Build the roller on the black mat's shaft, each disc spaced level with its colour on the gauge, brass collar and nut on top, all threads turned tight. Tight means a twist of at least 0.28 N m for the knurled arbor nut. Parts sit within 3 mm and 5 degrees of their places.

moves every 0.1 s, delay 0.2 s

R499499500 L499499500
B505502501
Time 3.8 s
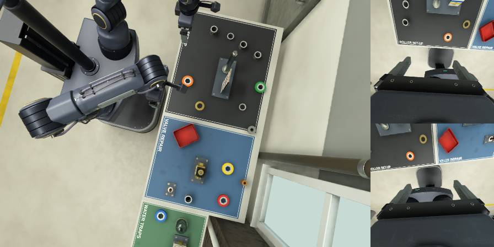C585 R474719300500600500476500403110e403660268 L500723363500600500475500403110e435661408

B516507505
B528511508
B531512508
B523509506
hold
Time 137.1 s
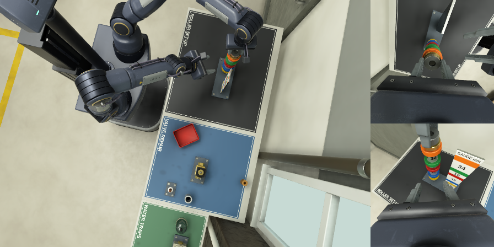C585 R525763340566570527538501407057e430678293 L550751349500600500401500511041e492704401

L499500498500555501500e508511503
L498500499500555500500
L498500499500556500500
L498500499500556500500
L498500499500556500500
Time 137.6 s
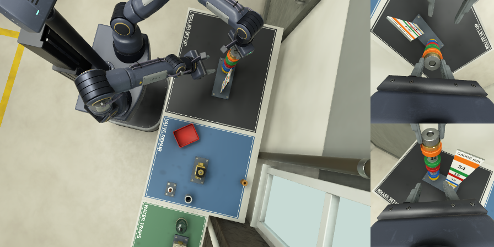C585 R525762340566570527538501407057e430677293 L550751349500600500459500591041e495708403

L498500499500553500513e506509501
L498499499500532500500
L498499499500511500500
L498499499500502500500
hold
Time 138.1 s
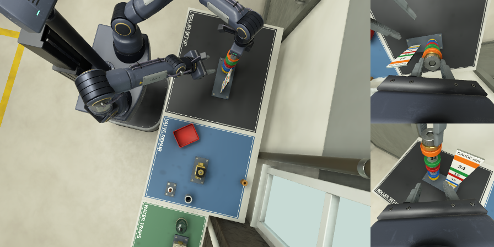C585 R525763340566570527538501407057e429678293 L550751349500600500547500588041e497711404

hold
L499500500
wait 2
L499499500
hold
L499499500500496500500
L499499500500477500500
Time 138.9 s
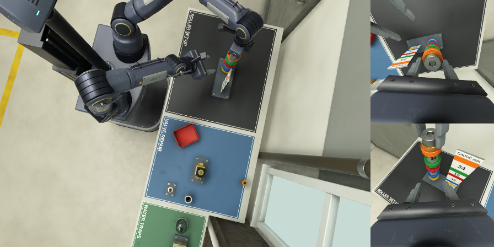C585 R525762340566570527538501407057e429678293 L550751349500600500549500587054e497711404

L499499499500457500500
L499499499500448500500
L499499500500446500500e498496498
L499499500500446500500
L499499500500445500500
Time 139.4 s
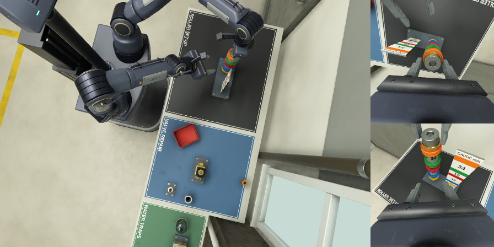C585 R525762340566570527538501407057e429678293 L550751349500600500508500600054e496709403

L498499500500445500500
L498499500500446500500
L499499499500445500500e497496496
L499499499500446500500
L499499500500447500500
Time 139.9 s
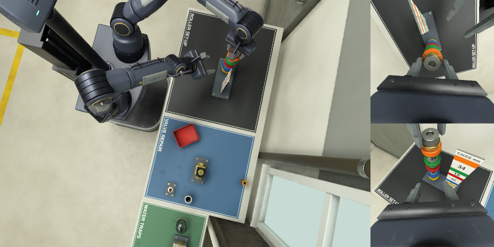C585 R525762340566570527538501407057e429677293 L550751349500600500419500559054e493705401

L498499500500446500500
L498499500500446500500
L499499500500445500500e498497495
L499499500500446500500
L499500500500446500500
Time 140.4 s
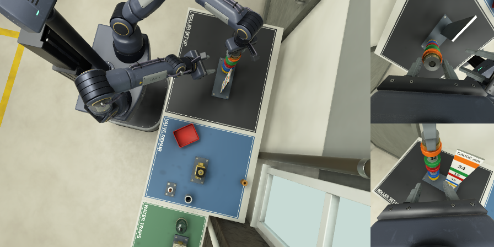C585 R525762340566570527538501407057e429677293 L550751349500600500412500453054e490701399

L499499499500447500500
L499499499500445500500
L499499500500446500500
L499499501500446500500e498497497
L498499500500446500500
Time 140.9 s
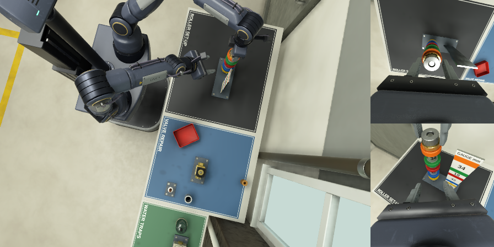C585 R525762340566570527538501407057e429678293 L550751348500600500494500400054e488699396

L499499500500446500500
L499499499500446500500
L498499499500447500500
L498499500500446500500
L499499500500449499500e497498496
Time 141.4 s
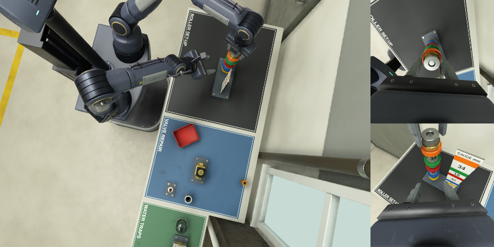C585 R525762340566570527538501407057e430677293 L550751349500600500575500434054e486696393

L499499500500468499500
L499499500500488500500
hold
L499500500500500500460
L499500500500500500460
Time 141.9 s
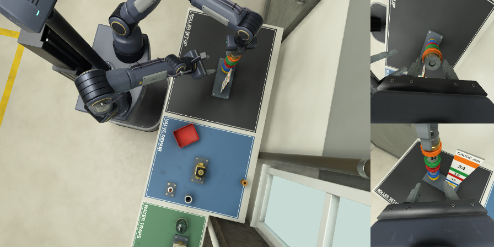C585 R525762340566570527538501407057e429678293 L550751349500600500600500508054e484695391

L499499500500500500460
hold
L499499500500501500460
L499499500500501499490
L499499500500504499490
L499499500500522500490
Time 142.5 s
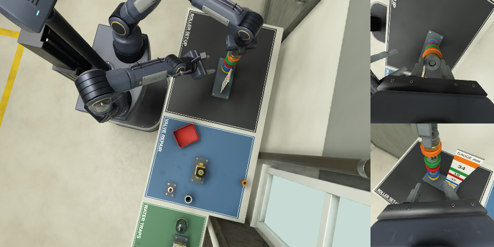C585 R525762340566570527538501407057e429678293 L550751349499600500600501508041e484695391

L499499500500542500500
L499500500500551500500
L499500500500552500500
L499500500500553500500
L499500500500554500500e507507507
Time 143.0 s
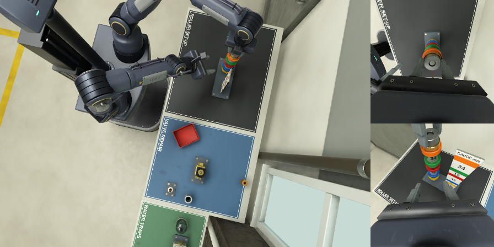C585 R525762340566570527538501407057e429678293 L550751349500600500590500457041e485696393

L500500500500553500500
L500500500500552500500
L500500499500552500500
L500500499500553500500
L500500499500553500500
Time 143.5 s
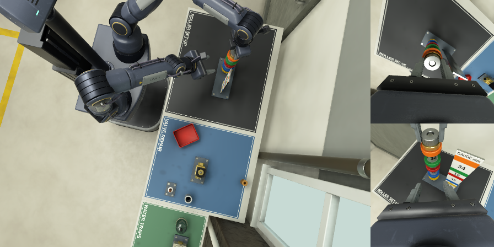C585 R525762340566570527538501407057e429678293 L550751349500600500513500401041e488699396

L500500499499553500500e507507506
L500500499499552500500
L500500499499552500500
L500500499499553500500
L499500498499552500500e506508505
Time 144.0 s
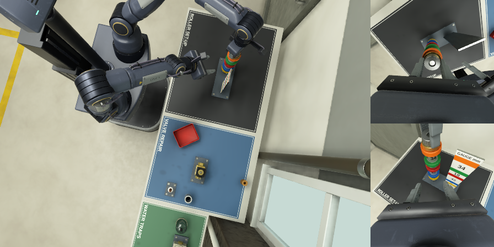C585 R525762340566570527538501407057e430677293 L550751349500600501424500435041e491701399

L499500498500553500500
L499500498500553500500
L499500498500553500500
L499500498499553500500
L499500498499554500500e507510504
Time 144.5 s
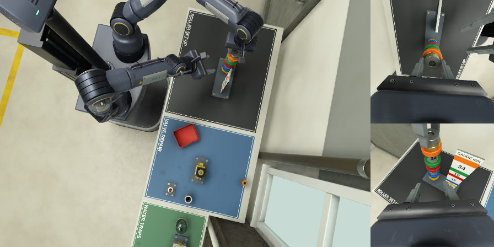C585 R525762340566570527538501407057e430677293 L550751349500600500404500529041e493704401

L499500499500552500500
L499500499500544500500
L498500499500533500500
L498499499500520500490
L498499499500508500490
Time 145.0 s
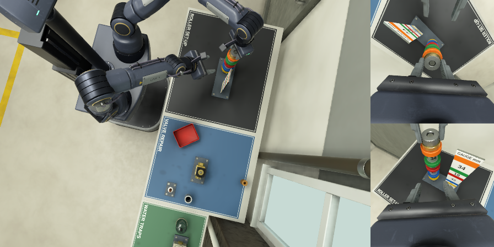C585 R525762340566570527538501407057e429678293 L550751349500600500464500593042e495708403

L499499499500502500490
hold
hold
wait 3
L499499499500513500500
L499499499500524500500
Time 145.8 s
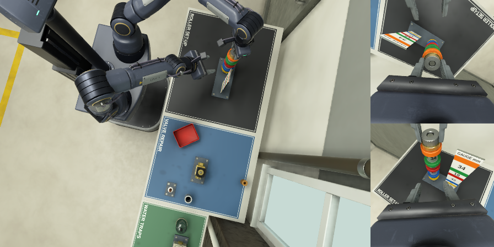C585 R525762340566570527538501407057e429678293 L550751349500600500480500598041e496708403

L499499499500518500500
hold
L498499499500503500500
hold
L498499499500502500524
hold
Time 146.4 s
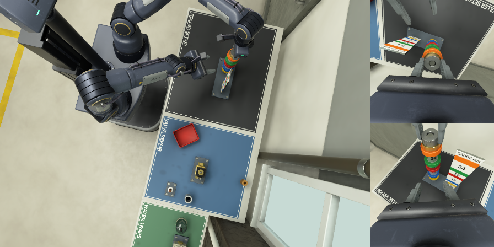C585 R525762340566570527538501407057e429678293 L550751349500600500501500600040e496709403

hold
hold
hold
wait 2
L499493500
L499484500
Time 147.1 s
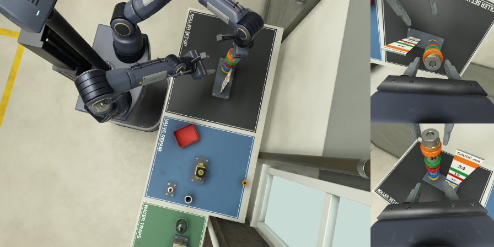C585 R525762340566570527538501407057e429678293 L550751348500600500503500600064e496709403

L497472501
L492465502e496493493
L480468506e489487505
L469477511e478478517
L460484515e469475526
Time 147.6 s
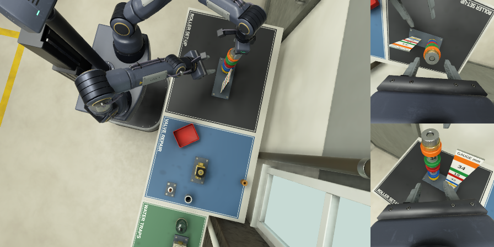C585 R525762340566570527538501407057e429677293 L550743349500600500503500600064e495706400

L456489515e468479530
L460492513500500500500
L469494510
L481496506
L490497502
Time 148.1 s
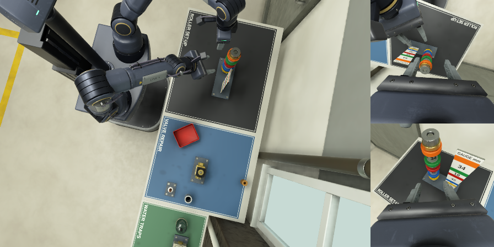C585 R525762340566570527538501407057e429677293 L529732356500600500503500600064e479695413

hold
L498499500
hold
hold
hold
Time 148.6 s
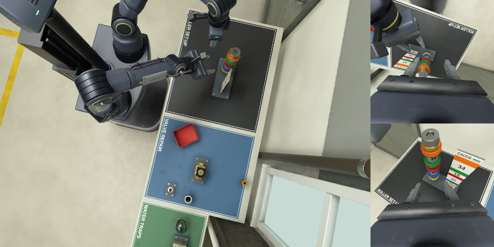C585 R525762340566570527538501407057e430677293 L524731357500600500503500600064e475693415

hold
hold
hold
hold
hold
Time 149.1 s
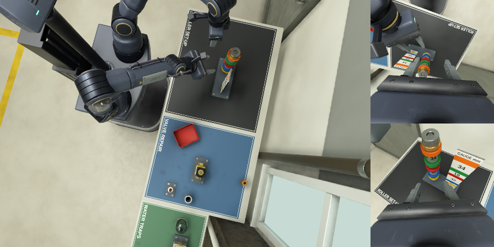C585 R525762340566570527538501407057e430677293 L524731358500600500503500600064e475693415

done
